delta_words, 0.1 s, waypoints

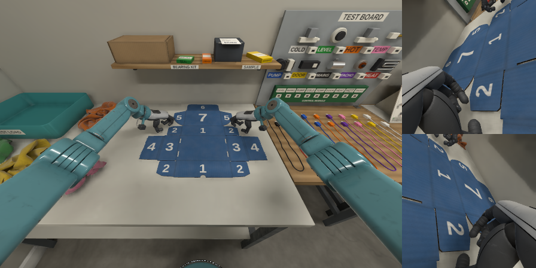R 197 475 531, -9 99 11, -75 -14 64, 19, tips 17 22 106, 17 69 108, 6 43 73. L -185 474 535, 9 99 11, -76 14 -63, 18, tips 17 -23 106, 17 -69 107, 6 -44 74. Base. Head 0 44. Camera 1287, 0 69 72, 100 0 0

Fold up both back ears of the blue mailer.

R right 2 down 9 away 1 open 1t500501500i500500500m500500500 L right 4 down 9 away 2 tipaway 0 close 1t500499500i500499500m500500500 B500500500 E503500
